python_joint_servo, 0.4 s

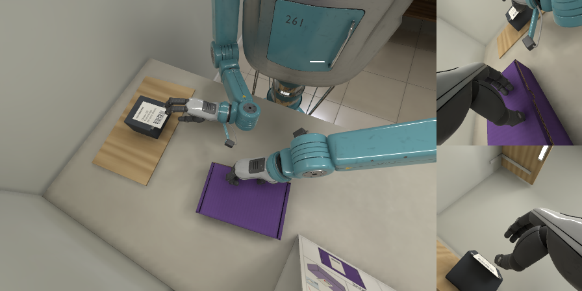R joints 13 5 -34 98 -96 -110 75, 413 -309 141, 18 -87 -46, 12 -44 89, 39, tips 15 20 124, 21 74 125, 4 74 125. L joints 91 16 -105 84 82 -34 -9, 526 -38 102, 16 2 -99, -23 97 -1, 49, tips 15 -15 125, 21 -80 126, 4 -79 126. Torso joints 301. Base. Camera 641 -24 657, -31 -22 -93, -35 93 -10
right.servo_j([0.226, 0.096, -0.597, 1.709, -1.683, -1.921, 1.300])
right.gripper.move(0.039)
right.move_thumb(0.015, 0.020, 0.124)
right.move_index(0.021, 0.074, 0.125)
right.move_middle(0.004, 0.074, 0.125)
left.servo_j([1.596, 0.287, -1.833, 1.459, 1.433, -0.598, -0.154])
left.gripper.move(0.049)
left.move_thumb(0.015, -0.015, 0.125)
left.move_index(0.021, -0.080, 0.126)
left.move_middle(0.004, -0.079, 0.126)
torso.move(0.301)
base.move(0.000, 0.000, 0.000)

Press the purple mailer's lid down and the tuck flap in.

right.servo_j([0.215, 0.091, -0.594, 1.917, -1.475, -1.754, 1.136])
right.gripper.move(0.058)
right.move_thumb(0.015, 0.011, 0.124)
right.move_index(0.021, 0.083, 0.125)
right.move_middle(0.004, 0.083, 0.125)
left.servo_j([1.635, 0.345, -1.862, 1.677, 1.023, -0.630, 0.177])
left.gripper.move(0.096)
left.move_thumb(0.015, 0.013, 0.123)
left.move_index(0.021, -0.106, 0.124)
left.move_middle(0.004, -0.106, 0.125)
